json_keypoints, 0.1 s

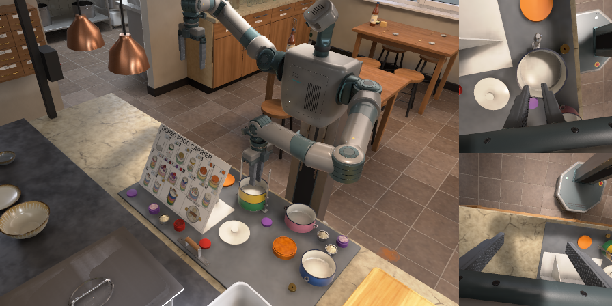R 336 -501 459, 0 0 -100, 0 100 0, 128. L 490 49 163, 0 1 -100, -100 2 0, 24. Base. Camera 1393 709 1102, -60 -54 -59, -69 72 4
{"right": {"points": [336.1, -501.5, 578.8, 335.8, -575.2, 458.7, 335.8, -427.2, 459.0]}, "left": {"points": [490.8, 47.9, 282.8, 468.1, 49.9, 162.9, 512.6, 48.9, 162.7]}, "base": [0.0, 0.0, 0.000]}

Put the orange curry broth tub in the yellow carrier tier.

{"right": {"points": [335.6, -501.5, 578.8, 335.5, -575.4, 458.8, 335.6, -427.4, 458.9]}, "left": {"points": [537.9, 89.3, 286.7, 499.0, 92.1, 166.6, 577.5, 88.2, 166.8]}, "base": [0.0, -0.2, 0.000]}
